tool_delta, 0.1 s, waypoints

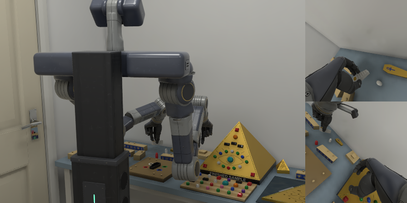R 208 492 1618, 0 100 0, 30 0 95, 40, tips 15 19 125, 23 74 125, 7 74 125, -10 40 66, -21 39 60. L 8 552 1868, 0 100 0, 40 0 -92, 17, tips 15 -32 123, 23 -63 125, 6 -64 125, -10 -43 56, -22 -42 51. Base. Camera 1423, 0 18 98, 100 2 0

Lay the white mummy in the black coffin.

R501500499500500499501t500500500i500500500m500500500l499500499 L476553500501500568486t501486496i499506498m499507497r500501500l501501501 B500500500
